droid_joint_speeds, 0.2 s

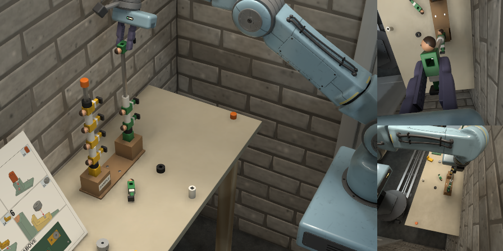R joints -3 52 -2 37 -13 110 54, 724 97 353, 0 36 -93, 100 3 1, 17. Torso joints 505. Camera -48 1194 1150, 37 -69 -62, -88 -47 1

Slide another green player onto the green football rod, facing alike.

[0.00, -0.05, 0.03, 0.55, 0.29, -0.64, 0.13, 0.87, 0.000]
